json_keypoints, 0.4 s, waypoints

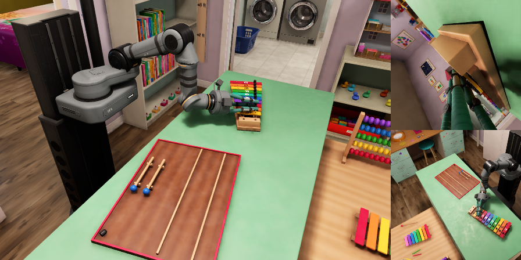R 636 331 61, 71 67 -22, -15 -16 -98, 20. Base. Camera 875 -710 665, -36 73 -58, 89 46 2
{"arm": {"points": [550.9, 250.0, 87.1, 638.8, 333.8, 80.4, 632.6, 327.6, 41.2]}, "base": [0.0, 0.0, 0.000]}

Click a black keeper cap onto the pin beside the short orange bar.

{"arm": {"points": [550.0, 241.8, 109.3, 638.1, 325.4, 101.0, 631.8, 318.3, 61.8]}, "base": [0.0, 0.2, 0.000]}
